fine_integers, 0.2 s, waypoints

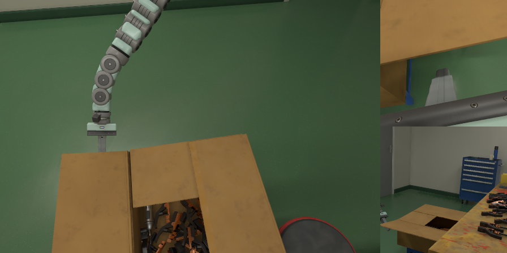R 747 -181 546, 74 10 -67, 33 -92 22, 0. Base. Camera 1234 280 1586, -56 -11 -82, -19 98 0
74730,-18129,54582,27433,6095,12517,0,0,0,0

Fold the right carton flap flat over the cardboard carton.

77046,-17995,56383,27383,6267,12479,43,-10,-2,-3
